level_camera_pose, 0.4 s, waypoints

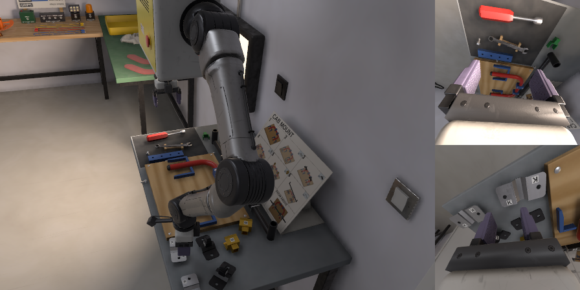R -54 913 713, -1 100 1, -8 -1 100, 47. L -182 770 1385, 4 99 -13, 94 0 35, 94. Base. Camera 993, 3 58 81, 100 -6 0
R486728428499600501492499600047 L454692596504599487594500535094 B500500500

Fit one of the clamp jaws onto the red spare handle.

R482732429500600500480500598047 L455693596
